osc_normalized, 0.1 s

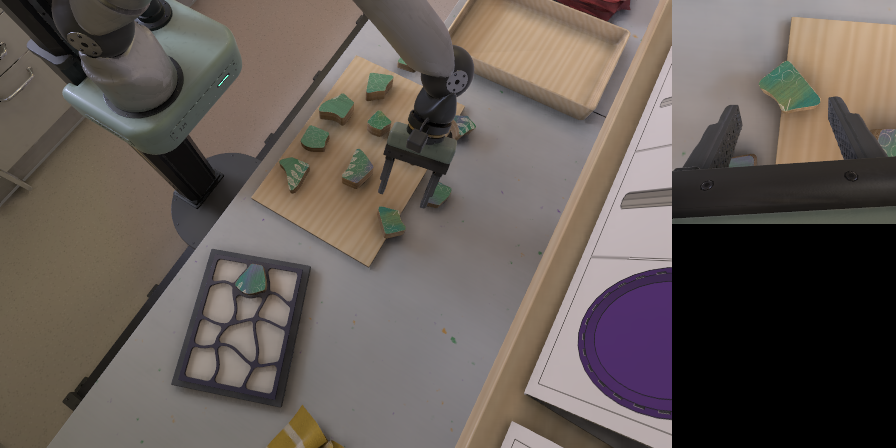R 610 73 97, 10 -54 -83, -98 -19 0, 70. Camera 673 -229 758, -20 26 -94, 85 53 -3

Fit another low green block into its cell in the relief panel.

[0.069, 0.124, -0.007, 0.013, -0.001, -0.028, -0.28]
